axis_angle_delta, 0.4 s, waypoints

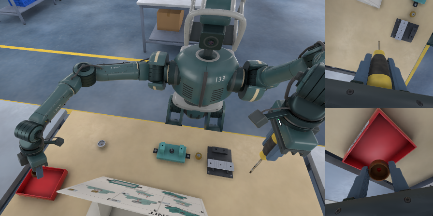R 549 -594 98, 27 -20 -94, 57 82 -1, 37. L 479 159 379, -1 0 -100, -100 -5 1, 29. Base. Camera 758 -59 790, -66 -13 -74, -18 98 -1

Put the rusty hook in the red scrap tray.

right position: 0.6 -0.7 -2.0; rotation: 0.08 -0.49 -0.87 2.0; gripper: 2.7
left position: 0.0 0.0 0.0; gripper: 0.0
